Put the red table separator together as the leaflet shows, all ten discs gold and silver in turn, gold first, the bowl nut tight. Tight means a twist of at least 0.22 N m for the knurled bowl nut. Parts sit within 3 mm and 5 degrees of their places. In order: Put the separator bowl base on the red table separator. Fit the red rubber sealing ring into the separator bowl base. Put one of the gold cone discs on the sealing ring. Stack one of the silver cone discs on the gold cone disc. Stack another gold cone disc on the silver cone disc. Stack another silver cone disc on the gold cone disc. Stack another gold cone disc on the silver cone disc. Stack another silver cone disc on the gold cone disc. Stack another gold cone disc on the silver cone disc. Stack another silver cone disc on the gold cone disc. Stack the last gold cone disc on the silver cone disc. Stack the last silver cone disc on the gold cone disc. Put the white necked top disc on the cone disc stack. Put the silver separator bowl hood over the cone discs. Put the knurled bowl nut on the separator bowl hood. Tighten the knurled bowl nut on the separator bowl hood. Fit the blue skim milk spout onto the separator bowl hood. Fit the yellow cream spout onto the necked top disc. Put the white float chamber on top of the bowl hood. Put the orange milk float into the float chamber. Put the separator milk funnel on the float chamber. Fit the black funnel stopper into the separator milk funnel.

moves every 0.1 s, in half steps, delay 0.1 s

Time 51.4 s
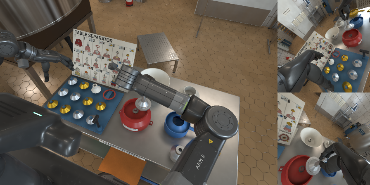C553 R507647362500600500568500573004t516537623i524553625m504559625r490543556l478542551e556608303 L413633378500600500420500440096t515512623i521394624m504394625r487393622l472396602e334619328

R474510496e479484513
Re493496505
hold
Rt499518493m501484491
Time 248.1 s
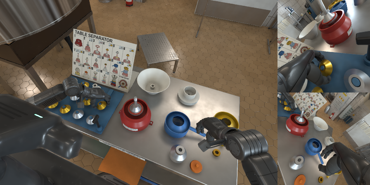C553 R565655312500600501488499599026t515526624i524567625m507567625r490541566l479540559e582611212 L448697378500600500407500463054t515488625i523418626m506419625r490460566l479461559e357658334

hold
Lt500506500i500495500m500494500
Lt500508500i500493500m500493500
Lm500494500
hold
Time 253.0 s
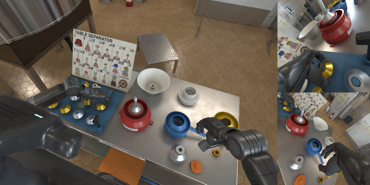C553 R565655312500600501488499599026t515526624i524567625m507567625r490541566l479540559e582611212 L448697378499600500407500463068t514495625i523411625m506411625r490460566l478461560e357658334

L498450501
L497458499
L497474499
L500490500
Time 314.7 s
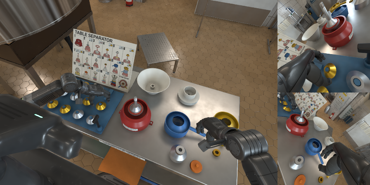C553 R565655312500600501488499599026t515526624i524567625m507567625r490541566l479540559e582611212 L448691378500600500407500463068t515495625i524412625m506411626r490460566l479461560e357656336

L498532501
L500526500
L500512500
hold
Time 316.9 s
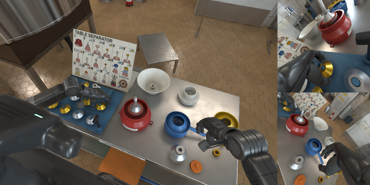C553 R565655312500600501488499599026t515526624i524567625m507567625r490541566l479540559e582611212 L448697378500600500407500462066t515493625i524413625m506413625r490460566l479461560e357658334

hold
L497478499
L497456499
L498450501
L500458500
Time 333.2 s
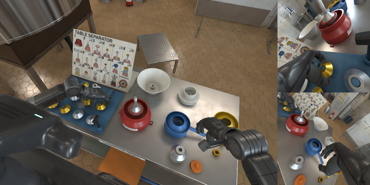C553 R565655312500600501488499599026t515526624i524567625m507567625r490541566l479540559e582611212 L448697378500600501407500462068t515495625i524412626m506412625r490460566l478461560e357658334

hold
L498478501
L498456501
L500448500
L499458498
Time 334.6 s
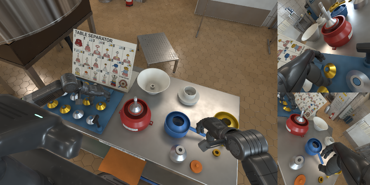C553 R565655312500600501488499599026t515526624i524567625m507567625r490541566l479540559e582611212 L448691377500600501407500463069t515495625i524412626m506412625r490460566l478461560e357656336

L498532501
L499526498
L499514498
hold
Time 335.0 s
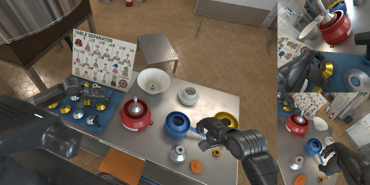C553 R565655312500600501488499599026t515526624i524567625m507567625r490541566l479540559e582611212 L448697377500600500407500463069t515495625i524412626m506412625r490460566l478461560e357658334

hold
L499498503498500501500t500499500i500502500m500503500
Lt500496500i500504500m500505500
Li500504500m500505500
Lt500496500i500504500m500504500
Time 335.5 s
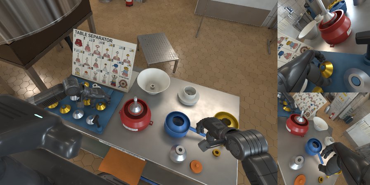C553 R565655312500600501488499599026t515526624i524567625m507567625r490541566l479540559e582611212 L448697378500600500407500463067t515495625i524413626m506413625r490460566l478461560e358658334

Lt499497500i500504500
Lt499497500
Lt500501500i500500499
Lt500498500i500501500m500502500r500500499l501500499
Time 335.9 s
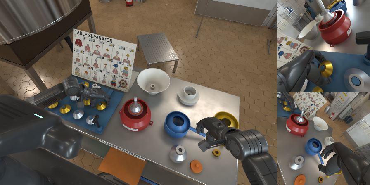C553 R565655312500600501488499599026t515526624i524567625m507567625r490541566l479540559e582611212 L448697378500600499407500463057t515491625i524418626m506418625r490460566l478461560e358658334

Lr500500498l501500498
Lt500499500i500499501m500499500r500500499
Lt500503500i500495500m500495500l500500501
Lt500506500i500493500m500492500r500500501l500500501
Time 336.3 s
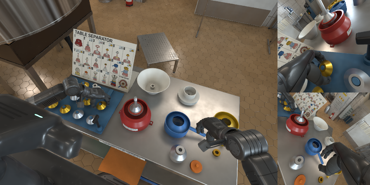C553 R565655312500600501488499599026t515526624i524567625m507567625r490541566l479540559e582611212 L448697378500600500407500463055t515489625i524419626m506419625r490460565l479461558e358658334

hold
Lr500500501
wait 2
Lt500498500i500502500m500503500
L500500500t500497500i500504500m500505500
Lt500496500m500505500
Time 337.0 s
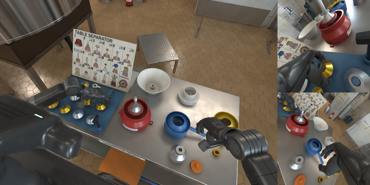C553 R565655312500600501488499599026t515526624i524567625m507567625r490541566l479540559e582611212 L448697378500600500407500463068t515495625i524412626m506412625r490460566l479461559e358658334

Li500504500m500504500
Lt500497500i500504500
Lt500497500
Lt500497500m500501500
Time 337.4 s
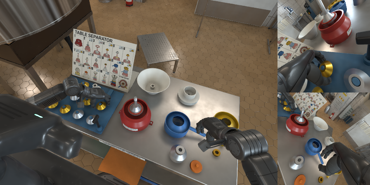C553 R565655312500600501488499599026t515526624i524567625m507567625r490541566l479540559e582611212 L448697378500600500407500463059t515491625i524417626m506418625r490460566l479461559e358658334

Li500501500m500502500
Li500501500r500500498l500500499
Lm500501500r499500500l500500501
Lt500499500i500499500m500499500r500500501
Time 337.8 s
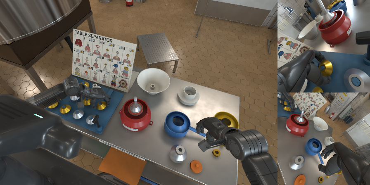C553 R565655312500600501488499599026t515526624i524567625m507567625r490541566l479540559e582611212 L448697378500600500407500463054t515489625i524419626m506419626r490460565l479461559e358658334

Li500499500r500500501l500500501
hold
hold
Lt500506500i500494500m500494500
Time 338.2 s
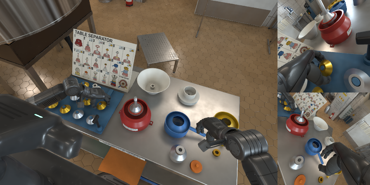C553 R565655312500600501488499599026t515526624i524567625m507567625r490541566l479540559e582611212 L448697378500600500407500463055t515488625i524419626m506419626r490460566l479461560e358658334

Lt500507500i500493500m500493500
Lm500494500
hold
hold
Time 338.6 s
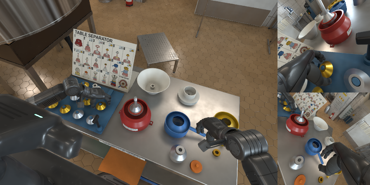C553 R565655312500600501488499599026t515526624i524567625m507567625r490541566l479540559e582611212 L448697378500600500407500463067t515494625i524412626m506412626r490460566l479461560e358658334

hold
L497478499
L497458499
L500450500
L499458498
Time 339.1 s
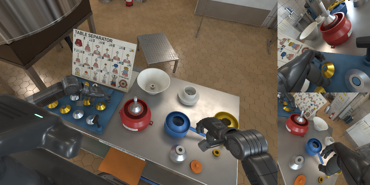C553 R565655312500600501488499599026t515526624i524567625m507567625r490541566l479540559e582611212 L448693378500600500407500463068t515495625i524412626m506411626r490460566l479461560e357657335

L498474501
L498490501
hold
hold
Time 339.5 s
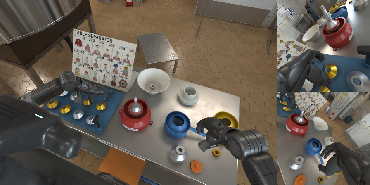C553 R565655312500600501488499599026t515526624i524567625m507567625r490541566l479540559e582611212 L448687377500600500407500463068t515495625i524412626m506411626r490460566l479461560e357655336

L500512500
L500526500
L500534500
L500536500502498499500
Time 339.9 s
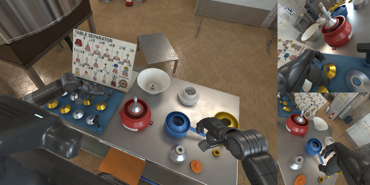C553 R565655312500600501488499599026t515526624i524567625m507567625r490541566l479540559e582611212 L448691377500600499407500463069t515495625i524412626m506411626r490460566l479461560e357656336

L500532500
L500524500
L498514501
hold
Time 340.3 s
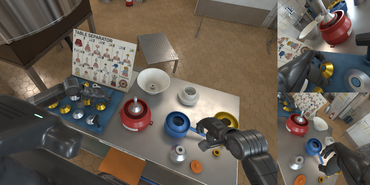C553 R565655312500600501488499599026t515526624i524567625m507567625r490541566l479540559e582611212 L448697378500600500407500463069t515495625i524412626m506411626r490460566l479461560e357658334

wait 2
Lt500496500i500504500m500505500
hold
Lm500505500
Lt500497500i500504500m500504500
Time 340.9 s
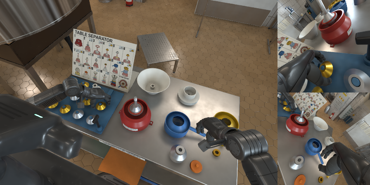C553 R565655312500600501488499599026t515526624i524567625m507567625r490541566l479540559e582611212 L448697378500600500407500463064t515493625i524414626m506414626r490460566l479461560e357658334

Lt500497500
Lt500497500
Lt500499500m500501500l500500499
Lt500498500i500501500m500501500r500500498l500500498
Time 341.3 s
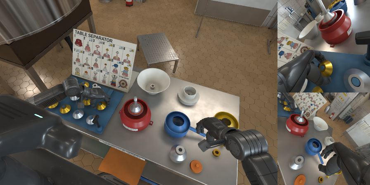C553 R565655312500600501488499599026t515526624i524567625m507567625r490541566l479540559e582611212 L448697378500600500407500463056t515490625i524418626m506419626r490460566l479461560e357658334

Lt500500499r499500500l501500500
Lt500498500i500500499m500499500r500500501
Lt500499500r500500501l500500501
Li500499500
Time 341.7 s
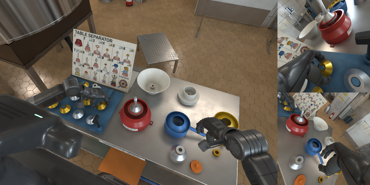C553 R565655312500600501488499599026t515526624i524567625m507567625r490541566l479540559e582611212 L448697378500600500407500463054t515489624i524419625m506419626r490460566l479461560e357658334

hold
hold
Lt500505500i500495500m500495500
Lt500507500i500493500m500493500
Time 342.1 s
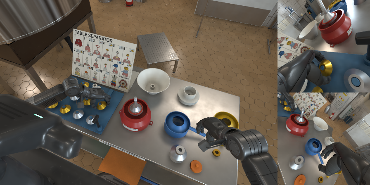C553 R565655312500600501488499599026t515526624i524567625m507567625r490541566l479540559e582611212 L448697378500600500407500463055t515488624i524418625m506418626r490460566l478461560e357658334

hold
hold
hold
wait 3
L499476498
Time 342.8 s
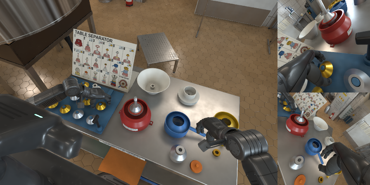C553 R565655312500600501488499599026t515526624i524567625m507567625r490541566l479540559e582611212 L448697378500600500407500463068t515495624i524412625m506412626r490460566l478461560e357658334

L499456498
L498450501
L498458501
L499474503
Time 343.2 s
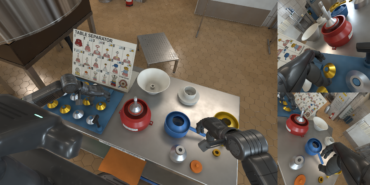C553 R565655312500600501488499599026t515526624i524567625m507567625r490541566l479540559e582611212 L448689377500600500407500463068t515495624i524412625m506412626r490460566l478461560e357656335

L500490500
hold
hold
L498512501
L499526503
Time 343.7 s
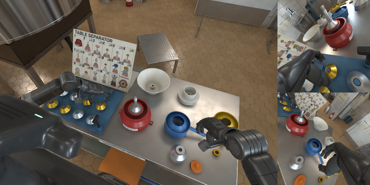C553 R565655312500600501488499599026t515526624i524567625m507567625r490541566l479540559e582611212 L448687377500600500407500463068t515495624i524412625m506412626r490460566l478461560e357655336

L498534501
L498534501
L500532500
L500526500
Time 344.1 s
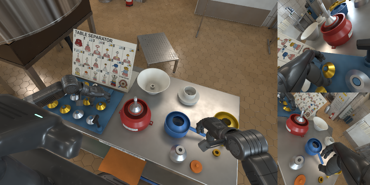C553 R565655312500600501488499599026t515526624i524567625m507567625r490541566l479540559e582611212 L448693378500600500407500463068t515495624i524412625m506412626r490460566l478461560e357657335

hold
hold
hold
L500500500t500495500i500505500m500505500
hold
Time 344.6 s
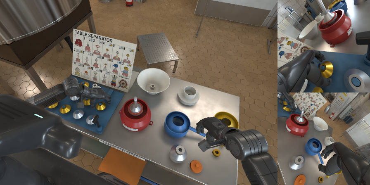C553 R565655312500600501488499599026t515526624i524567625m507567625r490541566l479540559e582611212 L448697378500600500407500463068t515495624i524412625m506412626r490460566l478461560e357658334

Lt500495500i500505500m500505500
Lt500499500i500501500m500501500
Lt500497500i500501500m500501500r500500498l501500498
Lt499500500r500499500l501500500
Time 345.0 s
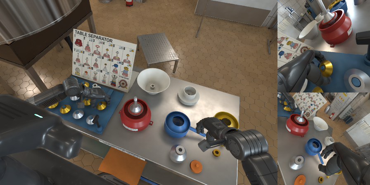C553 R565655312500600501488499599026t515526624i524567625m507567625r490541566l479540559e582611212 L448697378500600500407500463058t515490625i524417625m506417626r490460566l478461560e357658334

Lt500498500i500502500m500502500r500500499l500500499
Lr500500501l500500501
Lt500497500r500500499l500500499
Lt500499500r500500501l500500501
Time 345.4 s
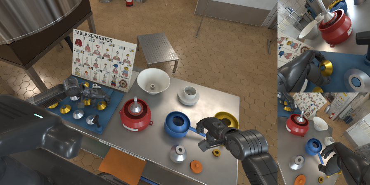C553 R565655312500600501488499599026t515526624i524567625m507567625r490541566l479540559e582611212 L448697378500600500407500463055t515489625i524418625m506418626r490460565l479461559e357658334

hold
hold
Lt500506500i500494500m500494500
Lt500508500i500493500m500492500
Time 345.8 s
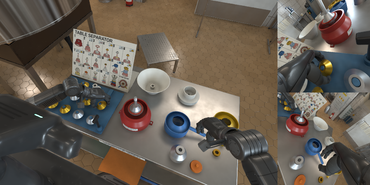C553 R565655312500600501488499599026t515526624i524567625m507567625r490541566l479540559e582611212 L448697378500600500407500463054t515487625i524419625m506419626r490460566l478461560e357658334

Li500494500
hold
hold
hold
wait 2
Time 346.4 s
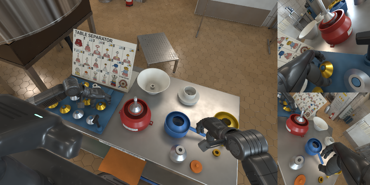C553 R565655312500600501488499599026t515526624i524567625m507567625r490541566l479540559e582611212 L448697378500600500407500463069t515495625i524412625m506411626r490460566l478461560e357658334

L497478499
L497456499
L498450501
L500458500
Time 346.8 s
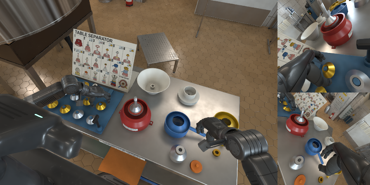C553 R565655312500600501488499599026t515526624i524567625m507567625r490541566l479540559e582611212 L448692378500600501407500463069t515495625i524412625m506411626r490460566l478461560e357657335

L498474501
hold
L498498501
hold
L500500500
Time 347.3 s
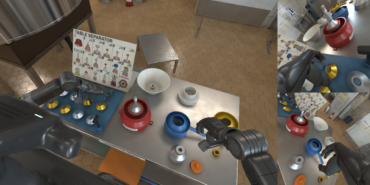C553 R565655312500600501488499599026t515526624i524567625m507567625r490541566l479540559e582611212 L448687378500600500407500463069t515495625i524412625m506411626r490460566l478461560e357655336

L500512500
L500524500
L500534500
L500536500
